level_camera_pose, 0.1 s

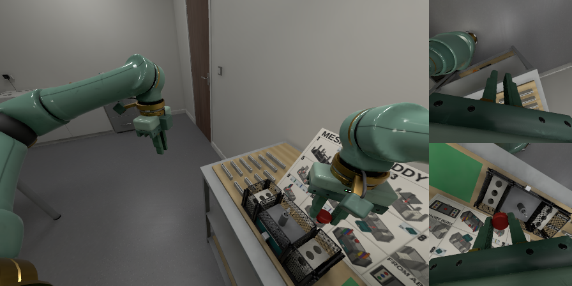R 245 313 176, 1 100 -2, -90 2 43, 28. L -167 268 367, -1 100 0, 22 0 98, 13. Base. Camera 521, 0 56 83, 100 0 0
R561578294501600498410502543028 L458567342499600500522500598013 B500500500

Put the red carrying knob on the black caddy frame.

R554583303500600499407500537001 L458567342500600500522500598013
